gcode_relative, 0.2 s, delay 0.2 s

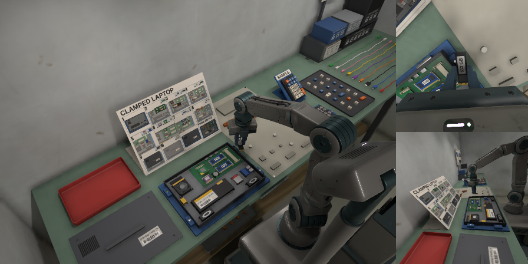R 434 19 74, 0 0 -100, -46 -89 0, 21. Base. Camera -131 597 986, 58 -37 -73, -56 -83 -2

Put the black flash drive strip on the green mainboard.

G91 G1 X-2.2 Y13.7 Z-0.9 A0.0 B0.0 C8.2 S0.0
